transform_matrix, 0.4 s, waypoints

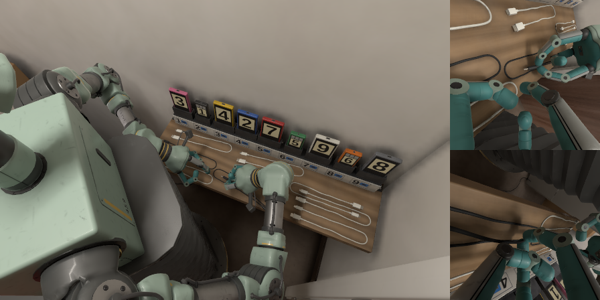R 371 45 828, -39 50 -77, -48 61 63, 13, tips 0 28 99, 8 1 141, -8 1 141. L 309 105 854, 63 -47 -62, 50 -37 78, 10, tips 0 0 147, 16 -9 109, -17 -10 108. Base. Camera 236 -283 1705, 17 45 -88, 89 -44 -5
right matrix: -0.787 -0.478 -0.390 0.371 -0.617 0.608 0.500 0.045 -0.002 0.634 -0.773 0.828; gripper: 0.013; thumb: 0.000 0.028 0.099; index: 0.008 0.001 0.141; middle: -0.008 0.001 0.141
left matrix: 0.598 0.498 0.628 0.309 0.802 -0.369 -0.470 0.105 -0.002 0.785 -0.620 0.854; gripper: 0.010; thumb: 0.000 0.000 0.147; index: 0.016 -0.009 0.109; middle: -0.017 -0.010 0.108
base: 0.000 0.000 0.000

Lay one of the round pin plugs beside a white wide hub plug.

right matrix: -0.787 -0.477 -0.391 0.371 -0.617 0.608 0.500 0.045 -0.001 0.635 -0.772 0.843; gripper: 0.000; thumb: 0.000 0.027 0.100; index: -0.002 0.000 0.136; middle: 0.002 0.000 0.136
left matrix: 0.598 0.497 0.629 0.307 0.802 -0.369 -0.471 0.107 -0.002 0.785 -0.619 0.858; thumb: 0.000 0.000 0.146; index: 0.016 -0.010 0.109
